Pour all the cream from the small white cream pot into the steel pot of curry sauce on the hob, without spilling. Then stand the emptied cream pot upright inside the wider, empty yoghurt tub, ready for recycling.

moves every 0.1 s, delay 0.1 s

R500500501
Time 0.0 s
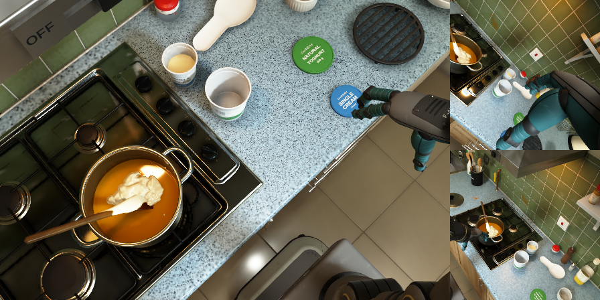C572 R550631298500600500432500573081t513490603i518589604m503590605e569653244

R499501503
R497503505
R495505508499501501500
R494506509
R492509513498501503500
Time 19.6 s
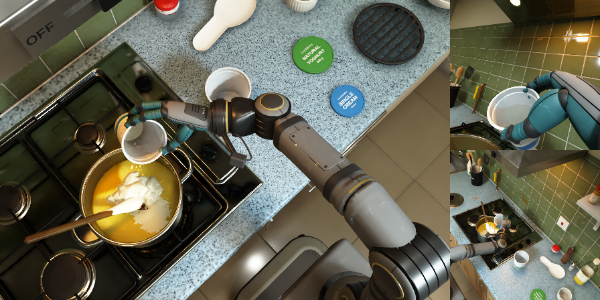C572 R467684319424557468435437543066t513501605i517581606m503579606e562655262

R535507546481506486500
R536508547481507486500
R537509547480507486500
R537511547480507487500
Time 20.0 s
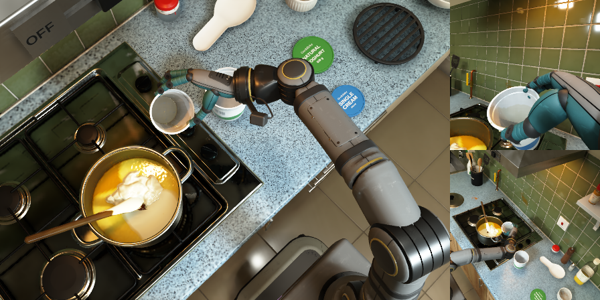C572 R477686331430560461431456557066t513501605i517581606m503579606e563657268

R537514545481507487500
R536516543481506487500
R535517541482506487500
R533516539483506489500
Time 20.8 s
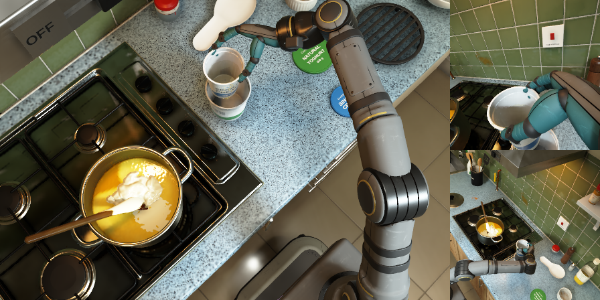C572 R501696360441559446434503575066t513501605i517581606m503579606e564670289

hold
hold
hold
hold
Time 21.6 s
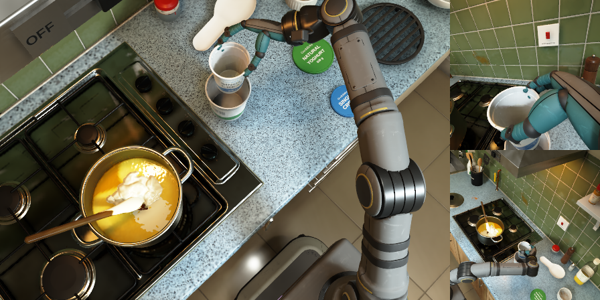C572 R503696362441559446434503575066t513501605i517581606m503579606e564673292

hold
hold
Rt500513500m500501500
Rm500506499
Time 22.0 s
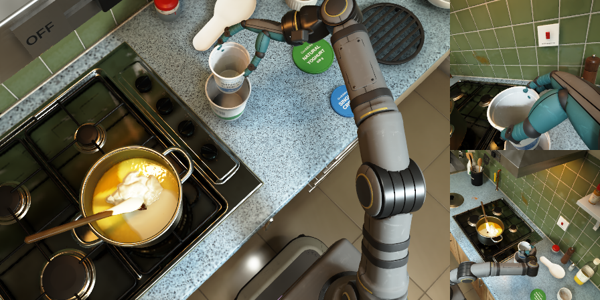C572 R503696362441559446434503575066t513501605i517581606m503579606e564673292

hold
Rm500506499
Rt501511500i499490501m500506499
Rm500506499
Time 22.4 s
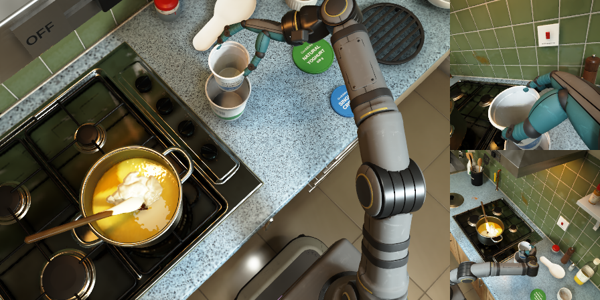C572 R503696362441559446434503575069t513503605i518582605m503586605e564673292

Ri499489501m500506499
Rm500506499
Rm500506498
hold
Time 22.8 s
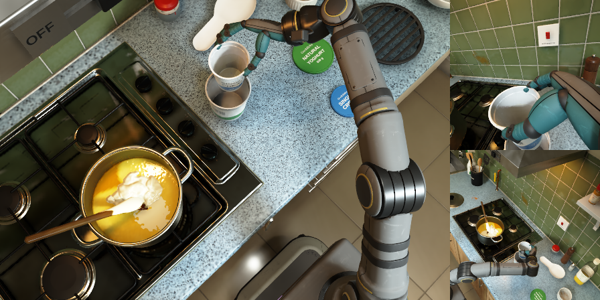C572 R503696362441559446434503575072t513502604i517582605m503593603e564673292

hold
hold
hold
hold
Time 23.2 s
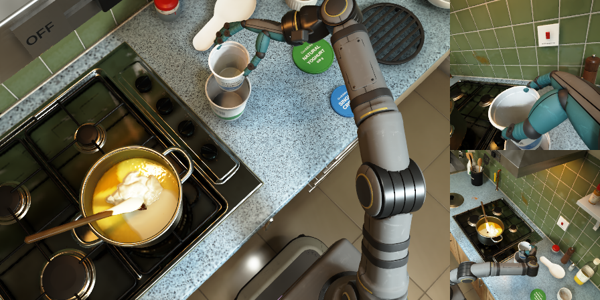C572 R503696362441559446434503575074t513502604i517582605m503596602e564673292

hold
hold
hold
hold
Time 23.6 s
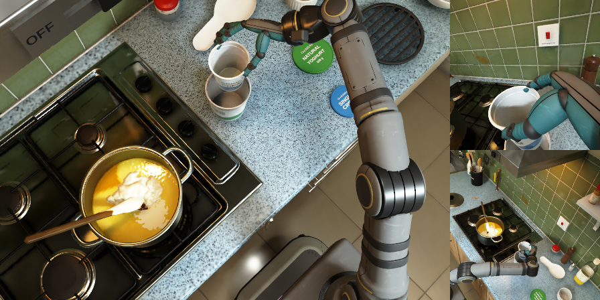C572 R503696362441559446434503575074t513502604i517582605m503596602e564673292

hold
hold
hold
hold
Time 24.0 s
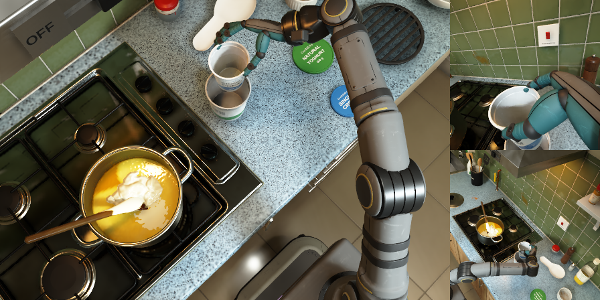C572 R503696362441559446434503575074t513502604i517582605m503596602e564673292

hold
hold
hold
hold
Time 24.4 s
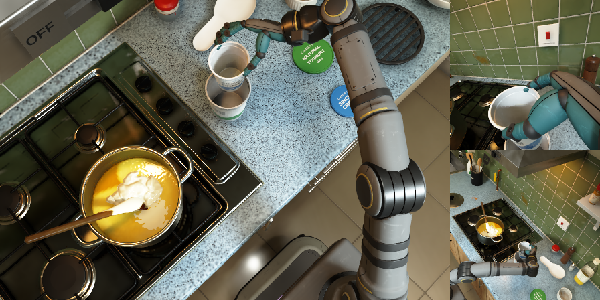C572 R503696362441559446434503575074t513502604i517582605m503596602e564673292

hold
hold
hold
hold
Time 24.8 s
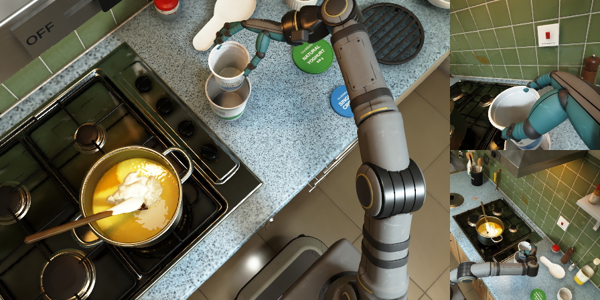C572 R503696362441559446434503575074t513502604i517582605m503596602e564673292

hold
hold
hold
hold
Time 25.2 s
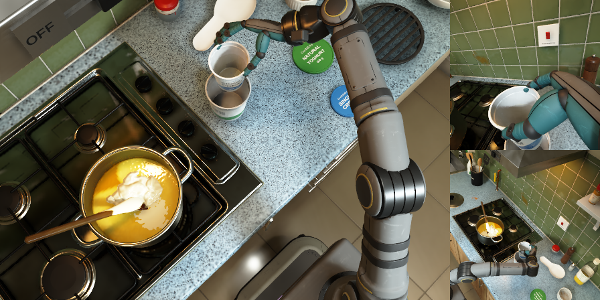C572 R503696362441559446434503575074t513502604i517582605m503596602e564673292

hold
hold
hold
hold
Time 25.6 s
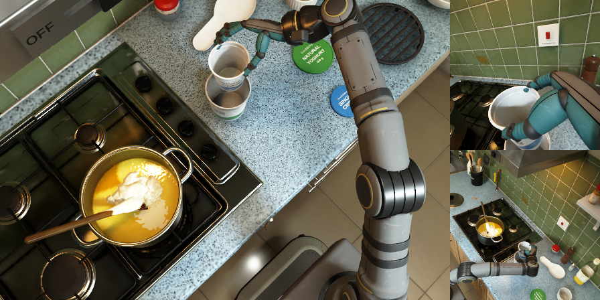C572 R503696362441559446434503575074t513502604i517582605m503596602e564673292

hold
hold
hold
hold
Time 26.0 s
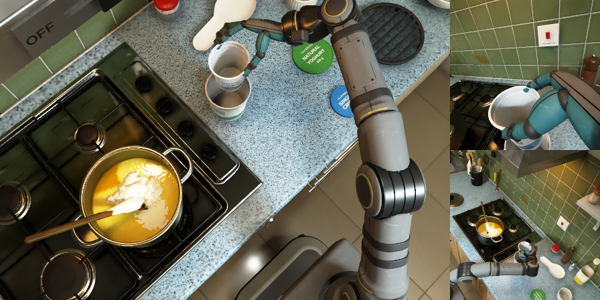C572 R503696362441559446434503575074t513502604i517582605m503596602e564673292

hold
hold
hold
hold
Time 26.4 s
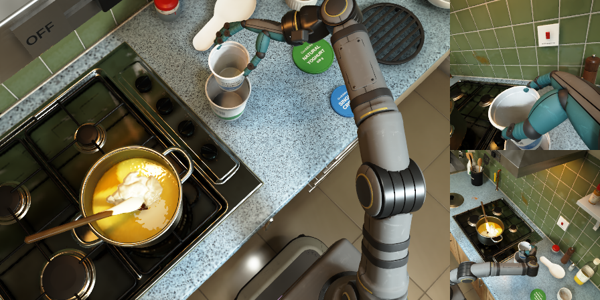C572 R503696362441559446434503575074t513502604i517582605m503596602e564673292

hold
hold
hold
hold
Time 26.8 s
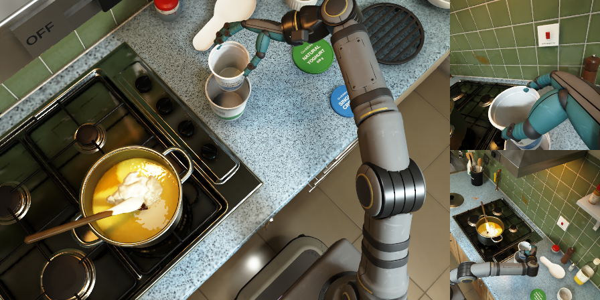C572 R503696362441559446434503575074t513502604i517582605m503596602e564673292

hold
hold
hold
hold
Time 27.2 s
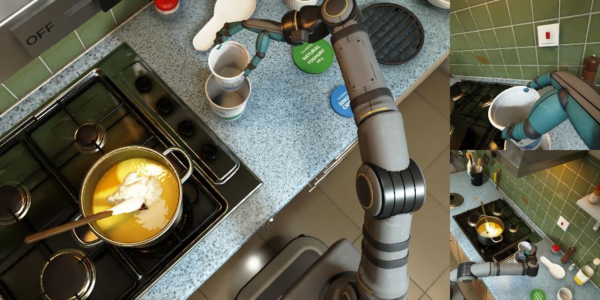C572 R503696362441559446434503575074t513502604i517582605m503596602e564673292

R499500500
hold
hold
hold
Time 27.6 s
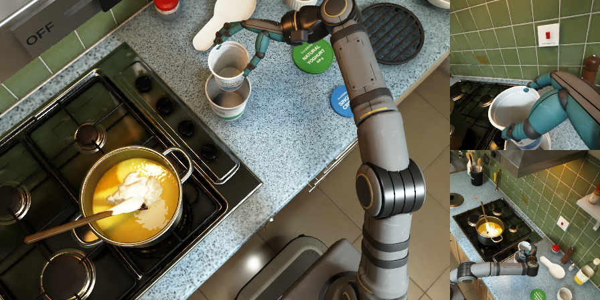C572 R503696362441559446434503575074t513502604i517582605m503596602e564673292

R500499500
hold
hold
hold
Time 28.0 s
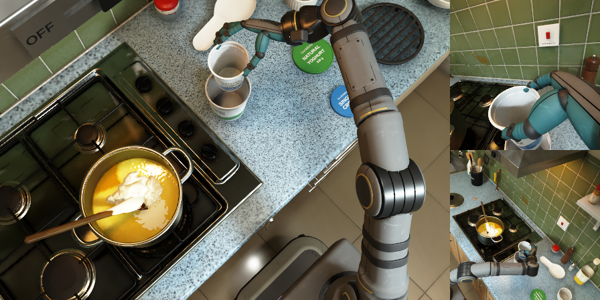C572 R503696362441559446434503575074t513502604i517582605m503596602e564673292

hold
hold
hold
hold
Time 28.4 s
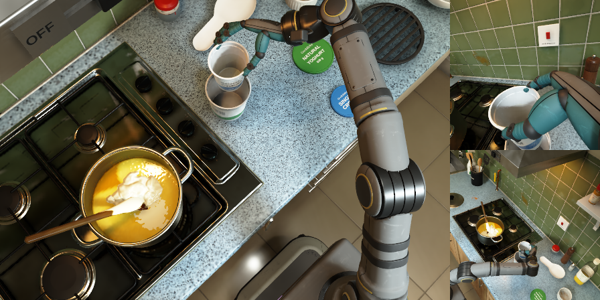C572 R503696362441559446434503575074t513502604i517582605m503596602e564673292

hold
hold
hold
hold
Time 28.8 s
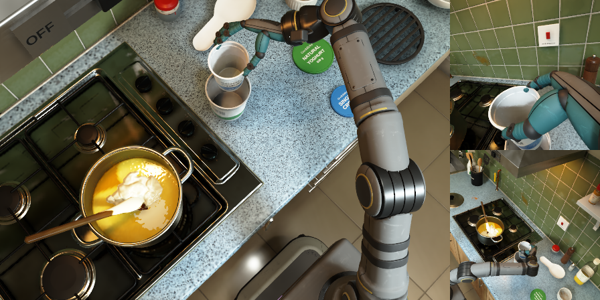C572 R503696362441559446434503575074t513502604i517582605m503596602e564673292

hold
hold
hold
hold
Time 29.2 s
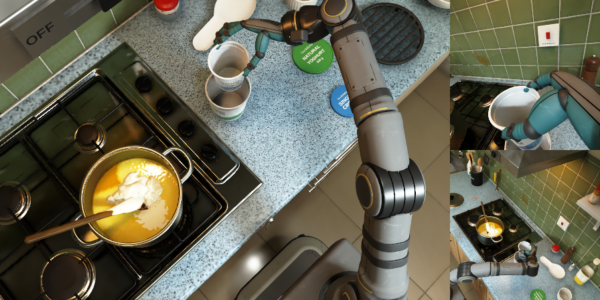C572 R503696362441559446434503575074t513502604i517582605m503596602e564673292

hold
hold
hold
hold
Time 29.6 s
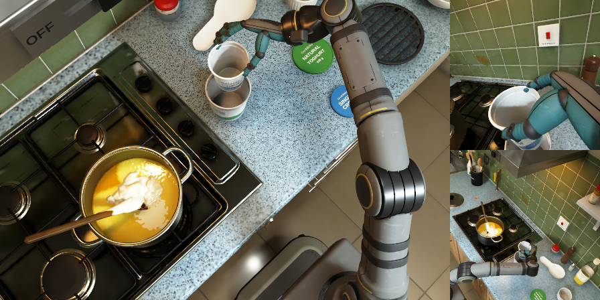C572 R503696362441559446434503575074t513502604i517582605m503596602e564673292

hold
hold
hold
hold
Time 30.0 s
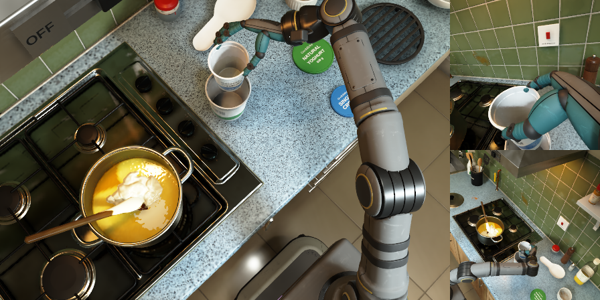C572 R503696362441559446434503575074t513502604i517582605m503596602e564673292

hold
hold
R500508501498500501500
R499517502497501502500
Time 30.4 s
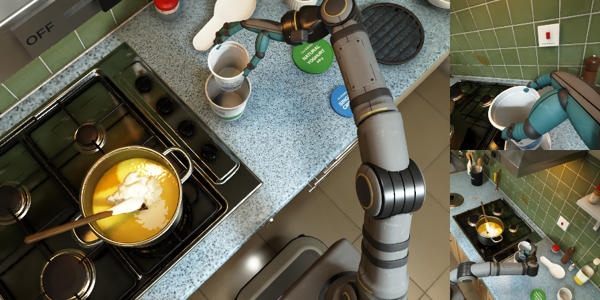C572 R503696362441559446434503575074t513502604i517582605m503596602e564673292

R499529502495501503500
R499537502495501503500
R500544501496500502500
R500546500
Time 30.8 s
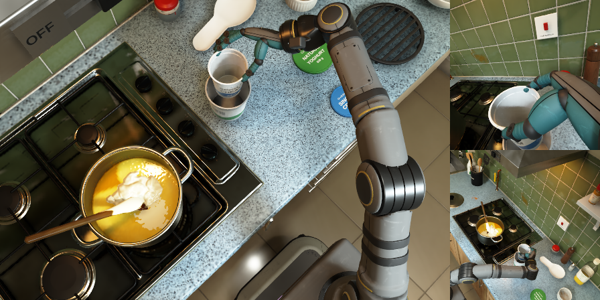C572 R503705362438555443435505576074t513502604i517582605m503596602e564674293

R500544500499500500500
R500538500
R500528500
R500519500
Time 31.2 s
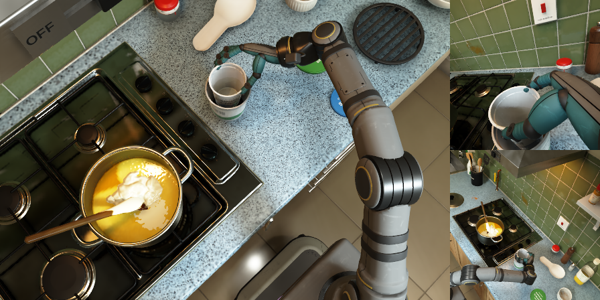C572 R503720362438553442434505575074t513502604i517582605m503596602e565677295

R500511500
R500507500
R500504500
hold
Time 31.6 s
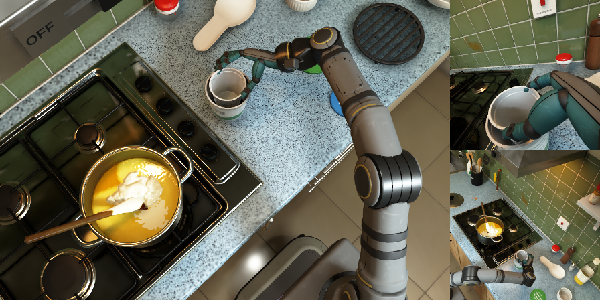C572 R503724362438554442435506575074t513502604i517582605m503596602e565678296

hold
hold
hold
hold
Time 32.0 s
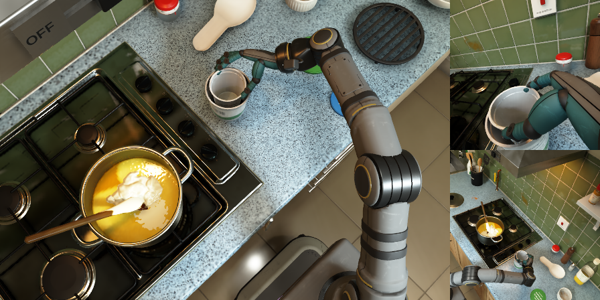C572 R503724362438554442435506575074t513502604i517582605m503596602e565678297

hold
Rt499496500i500501500m500506498
Rt498495500i500505499
Rt498494500i500506499m500506498
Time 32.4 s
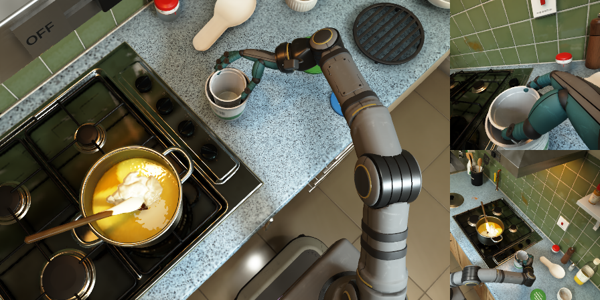C572 R503724362438554442435506575078t512500604i517583605m503599601e565678297

Rt498494499i500506498m500504499
Rt499495499i500503499m501503499
Rt500495499i501502500m501503499
Rt501497500i501499501m501503499
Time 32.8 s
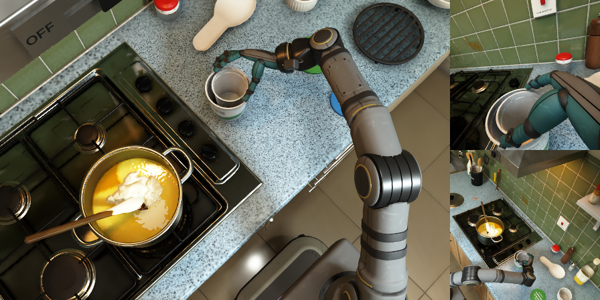C572 R503724362438554442435506575081t510494604i517589603m503604600e565678297

Ri501500500m500503499
Rt500496499i500504498
Rt499496499i500503499m500502500
Ri500501500m500502500
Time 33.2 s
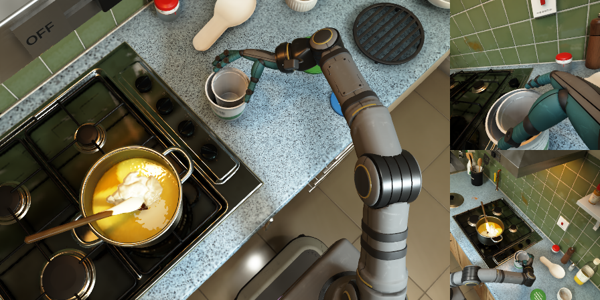C572 R503724362438554442435506575081t511491603i518590604m504607598e565678297

hold
Ri500501499m500502499
Ri500503499m500503499
Ri500502499
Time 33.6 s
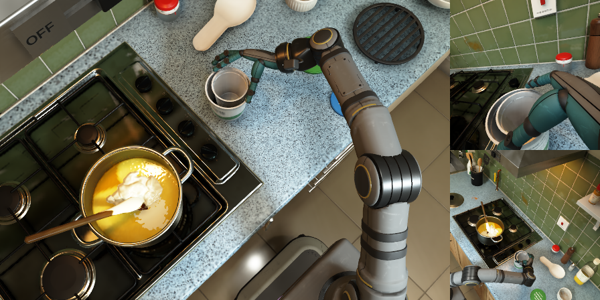C572 R503724362438554442435506575081t510487602i518591603m504610598e565678297

Ri500499500
R500496500i500501500m500502499
R501489500i500499500
R504477498i500498501m500502499
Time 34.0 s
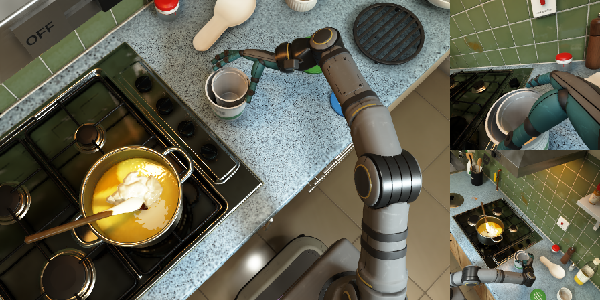C572 R503724362438554442435506575081t510487602i518593602m504613597e565678297

R512463494i500499501
R522454489i500499501m500501500
R533454484i500501500m500501500
R537463482i500502499m500501500
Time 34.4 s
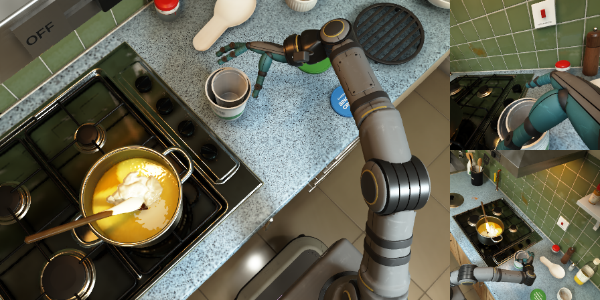C572 R507712360438554443435505576081t510487602i518592603m504614596e566674293

R533474484m500502499
R524485488m500502499
R513493493m500502499
Rm500502499
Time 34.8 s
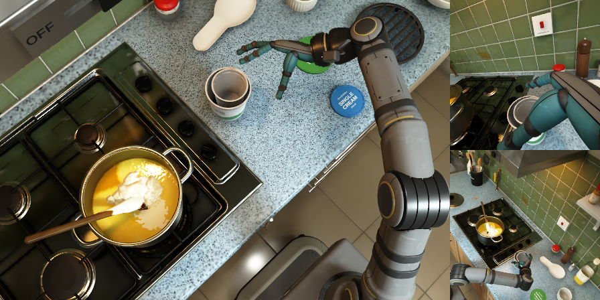C572 R518703355438554443435505576081t510487602i518592603m504616596e570667286

hold
Rm500502499
hold
hold
